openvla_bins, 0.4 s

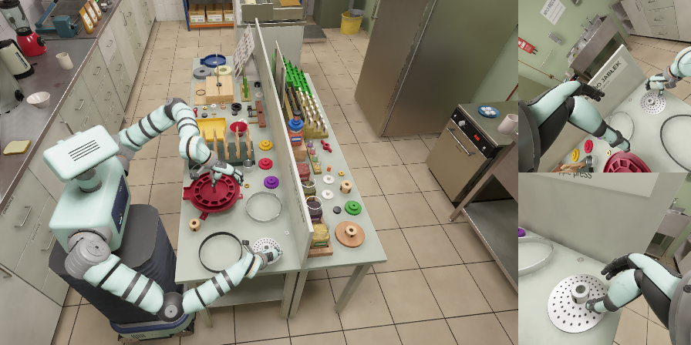R 38 330 1247, -11 14 98, 98 -13 13, 52, tips 13 7 105, 18 72 106, 4 71 105. L -115 42 1079, 0 67 74, -99 7 -7, 81, tips 13 10 103, 18 -89 104, 3 -90 105. Base. Camera 1221, 0 -67 -74

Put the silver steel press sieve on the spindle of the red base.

129 128 135 130 128 128 165 128 128 128 128 128 128 128 128 128 128 128 128 128 128 128 255 128 128 128 128 128 128 128 128 128 128 128 128
